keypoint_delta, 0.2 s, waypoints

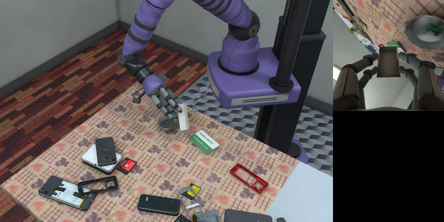R 29 837 920, 65 47 -60, 23 63 74, 42, tips 18 -29 147, 18 29 146, -18 31 147, -18 -31 147. Camera 926, 0 67 74, 100 0 0

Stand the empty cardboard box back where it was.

R535492461520491510489516502t500500500i500500500m500475492r500526492
